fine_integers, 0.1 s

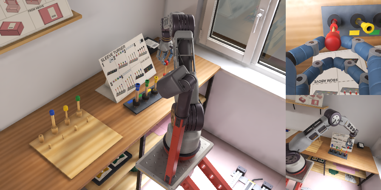R 717 -491 233, -2 -1 -100, 9 100 -1, 18, tips 18 -17 146, 18 17 146, -18 6 142, -18 -6 142. Base. Camera -217 962 1425, 45 -61 -65, -77 -64 6
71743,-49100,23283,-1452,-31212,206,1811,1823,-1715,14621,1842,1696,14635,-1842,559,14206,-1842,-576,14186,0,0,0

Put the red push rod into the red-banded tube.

71744,-49102,19183,-1453,-31225,229,332,1826,-74,13953,1842,-654,13575,-1842,-341,13711,-1842,353,13714,-1,-12,1
